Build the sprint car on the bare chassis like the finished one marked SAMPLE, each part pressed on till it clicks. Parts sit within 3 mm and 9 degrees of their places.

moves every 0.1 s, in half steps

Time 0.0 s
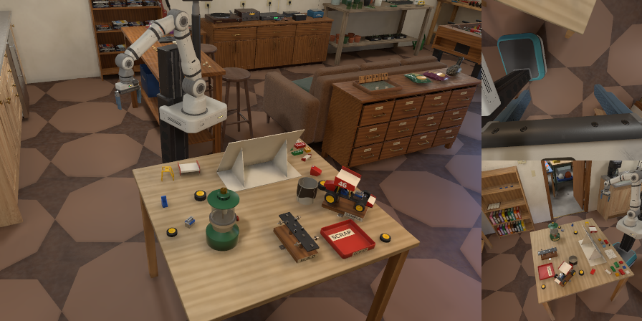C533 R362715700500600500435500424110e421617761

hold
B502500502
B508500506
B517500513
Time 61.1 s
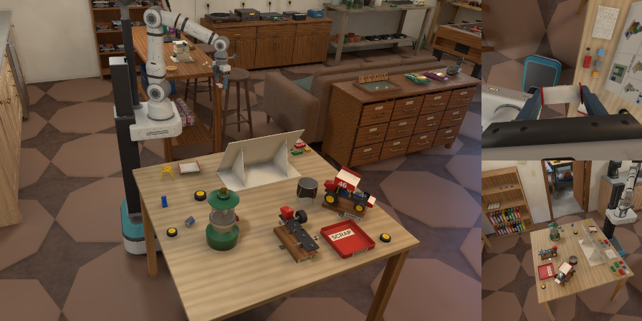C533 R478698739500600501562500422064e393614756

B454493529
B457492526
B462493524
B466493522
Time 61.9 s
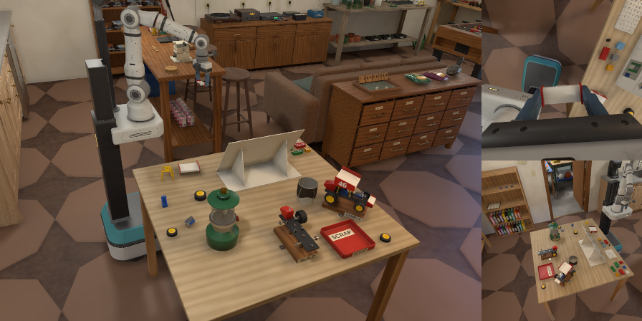C533 R453698744500600500573500432064e364614748

B489492502
B494492501
hold
hold
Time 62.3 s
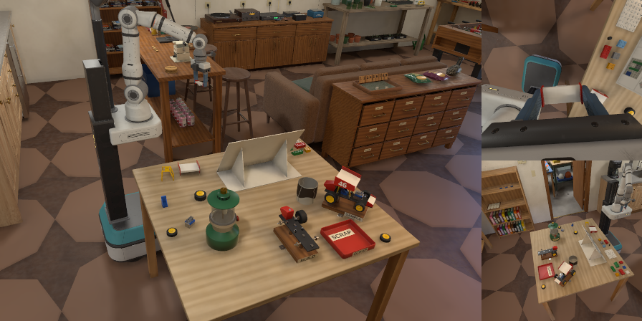C533 R451698743500600500573500432064e362614747

hold
B500500500
B498500503
B494500508
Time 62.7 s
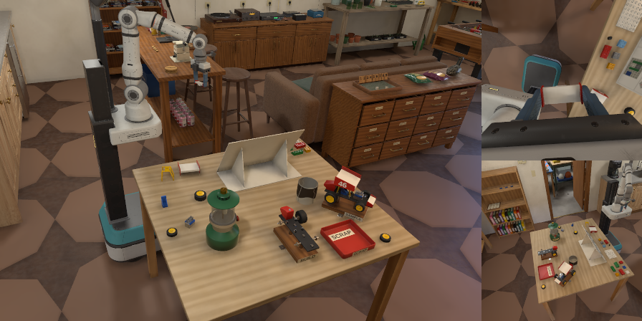C533 R451698743500600500573500432064e362614747

B490500515
B486500524
B483500531
R500500502 B478500538
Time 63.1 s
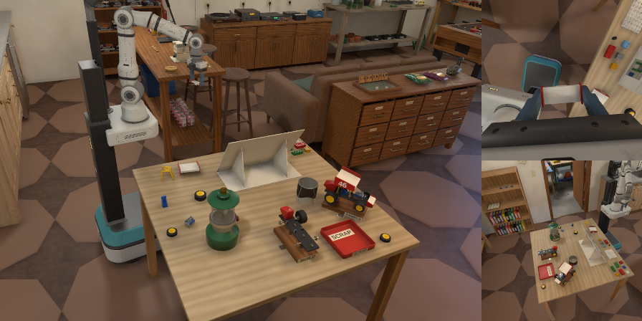C533 R445698745500600500577500436064e357614745

B475500544
B470500550
R498500500 B467500556
B464499564
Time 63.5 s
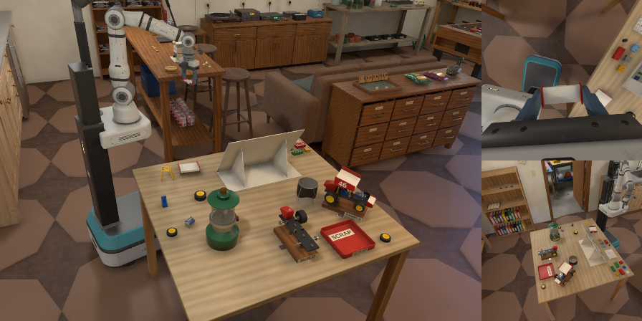C533 R434698749500600500583500444064e346614740

B461499572
B458498579
B455498585
B453497593
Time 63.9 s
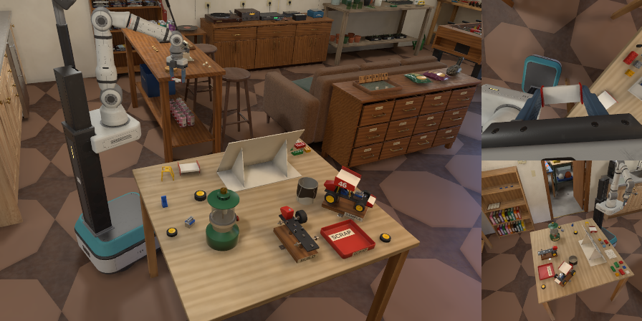C533 R416698753500600500591500458064e332614730

R498500502 B450496599
B448495605
B446494609
B444494614
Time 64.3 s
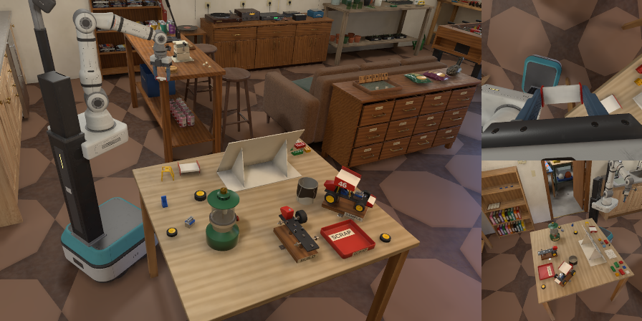C533 R393698756500600500597500477064e316614716

R501500504500498500500 B442491618
B439489619
B439492615
B438491617
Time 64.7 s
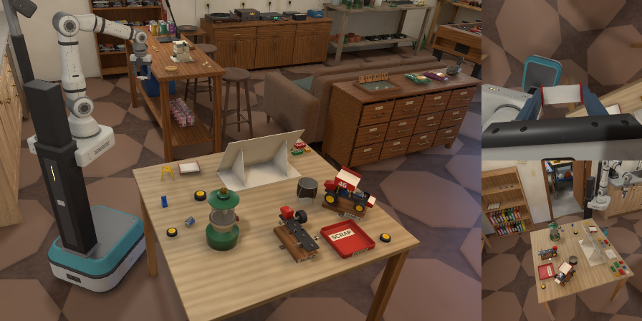C533 R365698756500600500600500505064e301614697

B435487614
B437491606
B439493605
B435487599
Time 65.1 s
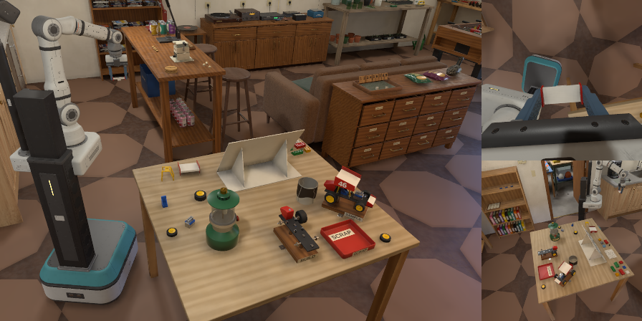C533 R334699747501600499594500534064e292614672

B436489593
B440496585
B440492588
R506500497 B439489583
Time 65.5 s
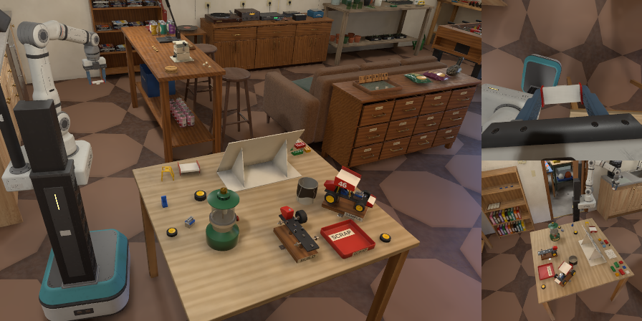C533 R314698728501600500582500557064e291614645

R521498491 B445495575
B447495581
B446489574
B449492571
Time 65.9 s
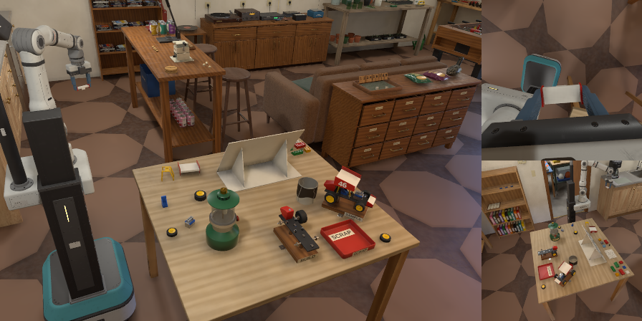C533 R301698708499600500568500573064e295614622

B452495572
B452491567
B455490562
R512498500 B461495556
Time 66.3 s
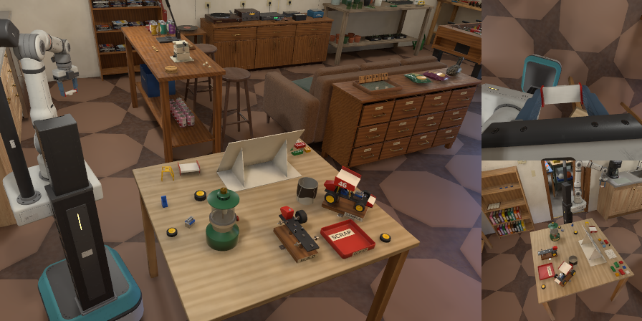C533 R289698689498600500552501586064e301614602

R482502502500502498500 B463492553
B465490544
B469492540
B473492537
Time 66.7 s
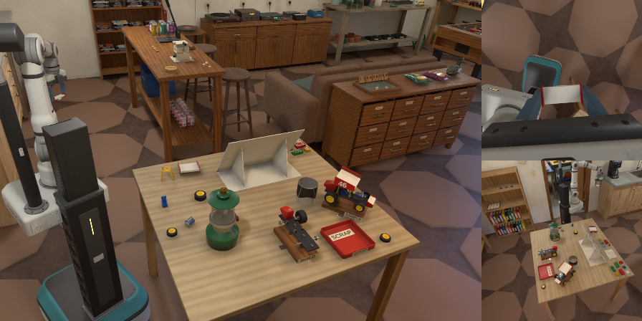C533 R282698674500600500540500592064e308614589

B474490529
B478491525
B482492520
B485491514
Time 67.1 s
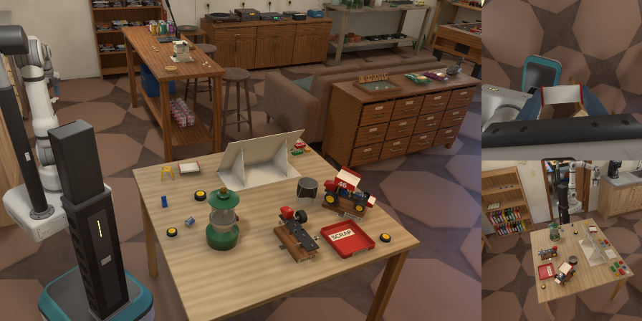C533 R281698665500600500533500594064e313614582

R504500501 B488491511
B492491507
hold
hold
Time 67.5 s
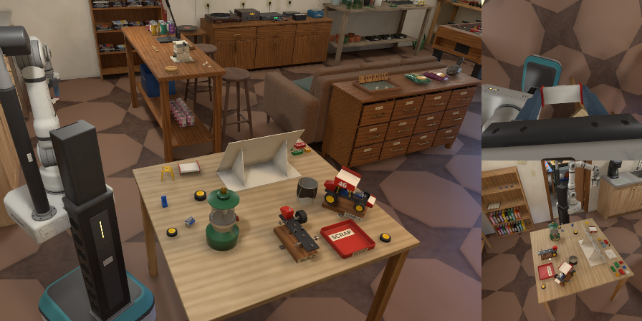C533 R282698664500600500532500595064e315614581

hold
hold
hold
hold
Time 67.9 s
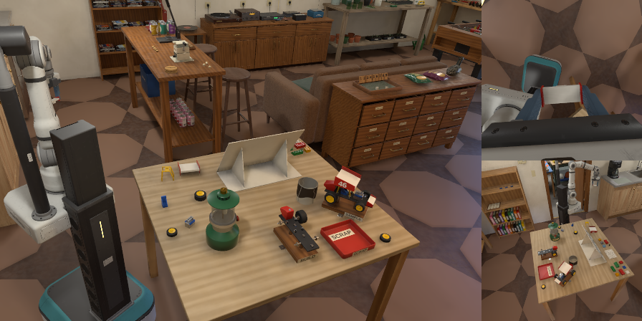C533 R282698664500600500532500595064e315614581

hold
hold
B499500499
B495500495
B488500489
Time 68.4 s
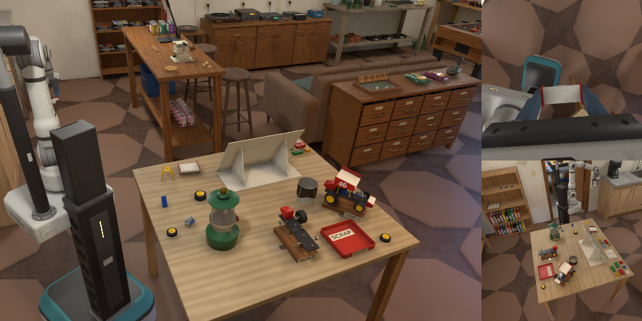C533 R282699664500600500532500595064e315614581

B481500480
B476501469
B472502457
R502500502 B467502447
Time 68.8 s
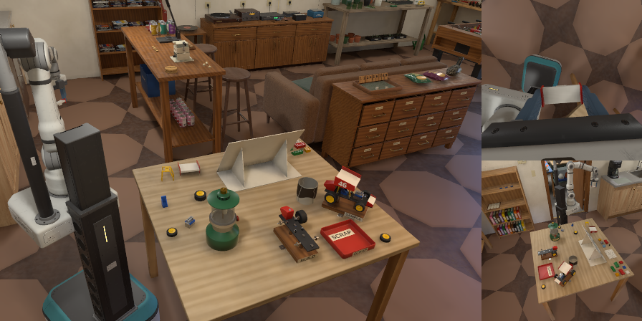C533 R294698659500600500536500593064e322614575

B462503439
B457504432
B453505425
R502500500 B450505421
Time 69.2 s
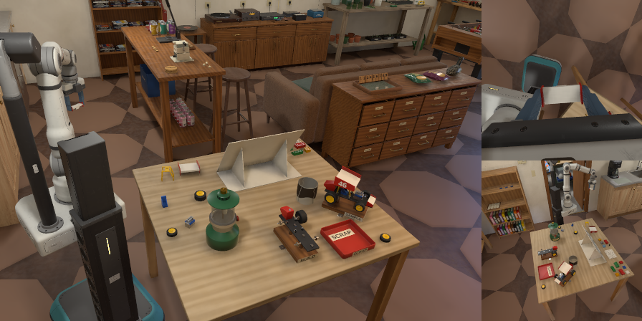C533 R318698650500600500547500588064e335614565

B447506418
B444507414
B441508412
B440509410
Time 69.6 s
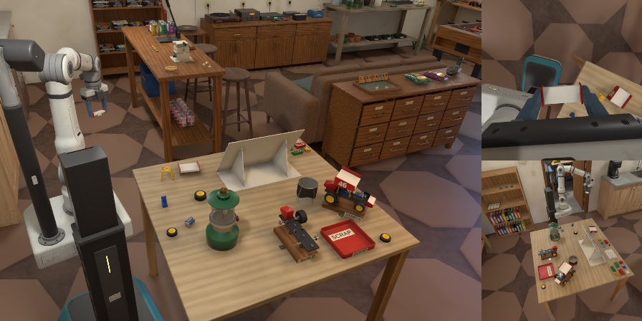C533 R349698635500600500561500579064e351614548

B439510410
B439510412
B439511415
B440511420
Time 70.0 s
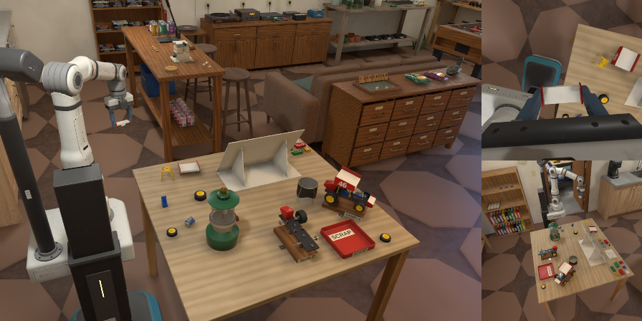C533 R382698612500600500576500565064e366614527

B441511425
B442512433
B444511438
R498500500 B448510444
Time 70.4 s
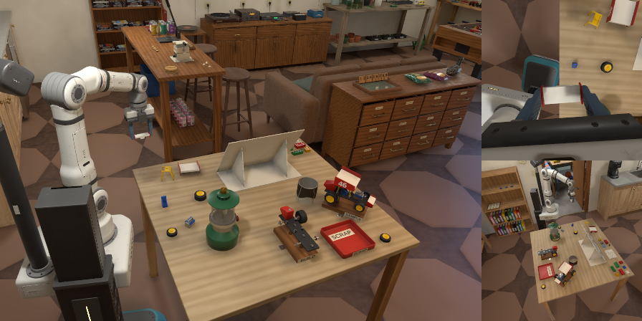C533 R409698586500600500587500549064e377614505

B450512449
B453512456
B458511460
R501502504 B462511466
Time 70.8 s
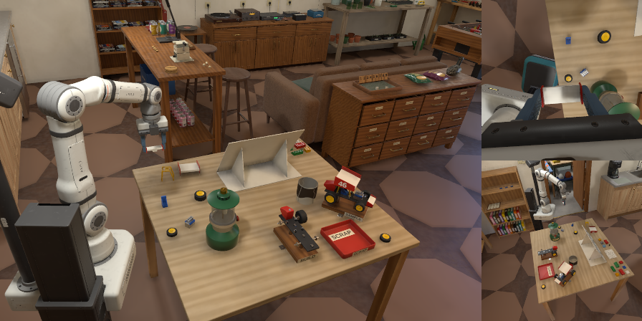C533 R425698563500600500593500537064e382614486

B465512472
B470512477
B475512482
B480512489
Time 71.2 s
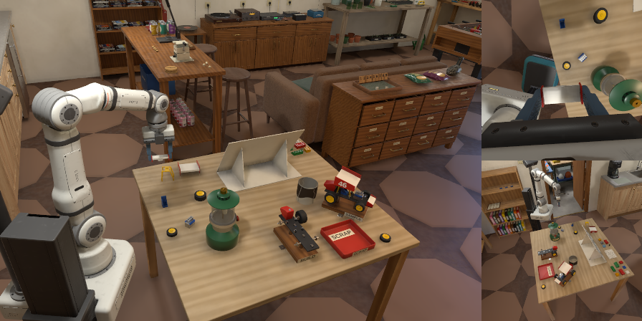C533 R433698548500600500596500529064e384614474

B486512497
B492512502
hold
hold
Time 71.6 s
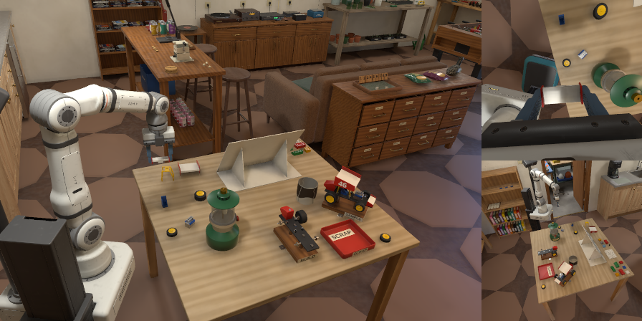C533 R433698546500600500596500528064e384614471

hold
B500500500
B504500494
B510500481
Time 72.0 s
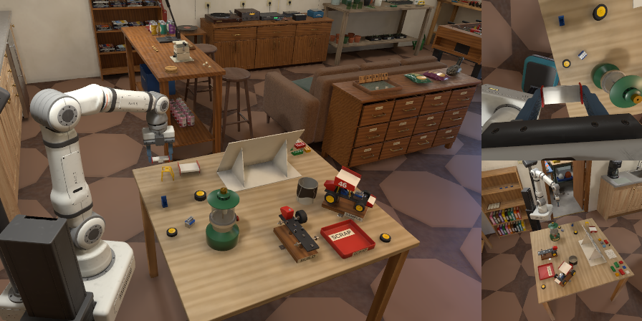C533 R433698547500600500596500528064e384614472

B518499463
R502500500 B527498440
B535497419
B541496402
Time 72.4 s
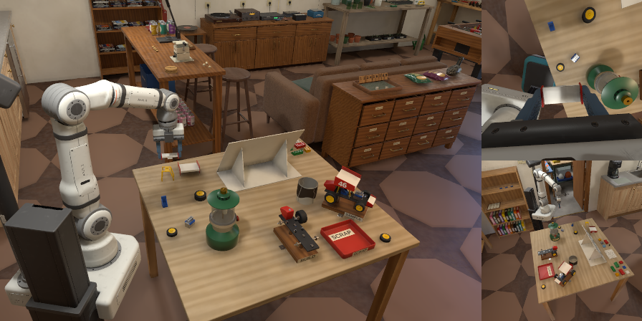C533 R443698554500600500598500520064e387614482

R502500500 B545494390
B547493383
B545492384
R500500498500502500500 B542491391
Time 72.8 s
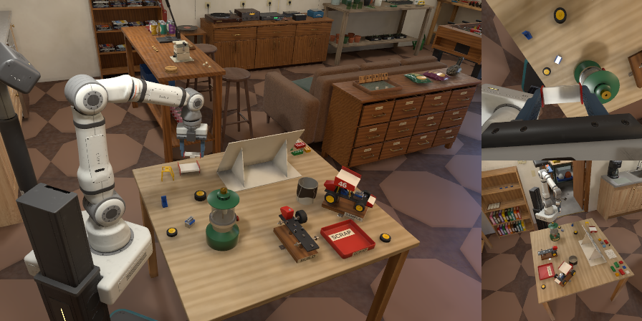C533 R465698557500600500600500497064e394614499

B537489406
R502500500500500500500 B530488429
B519488454
R494496499 B509485487
